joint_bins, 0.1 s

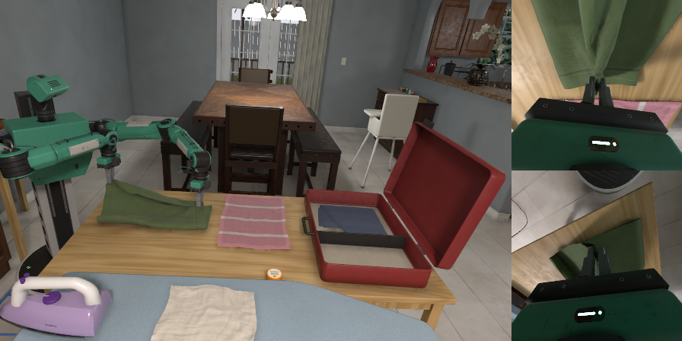R joints 99 -2 -86 101 98 -97 72, 408 137 924, 4 -8 -100, -53 85 -9, 8. L joints 103 34 -113 50 111 -82 44, 784 378 881, 4 -7 -100, -52 85 -8, 9. Torso joints 491. Base. Camera 1857 -382 1633, -63 66 -41, 70 71 6

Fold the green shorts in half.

128 125 126 126 127 127 127 10 128 131 129 130 128 130 129 11 128 128 128 128
